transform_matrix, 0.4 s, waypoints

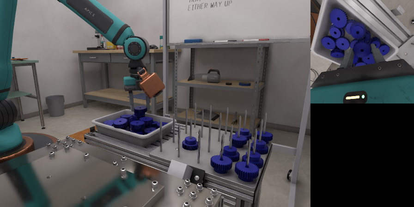R 679 127 82, 1 3 -100, 88 48 3, 50. Camera 960 -615 300, -27 93 -25, 96 28 -1
matrix: -0.481 0.877 0.012 0.679 0.877 0.480 0.030 0.127 0.020 0.025 -0.999 0.082; gripper: 0.050

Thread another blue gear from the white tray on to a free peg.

matrix: -0.532 0.846 0.007 0.692 0.846 0.532 0.027 0.127 0.019 0.020 -1.000 0.127; gripper: 0.042
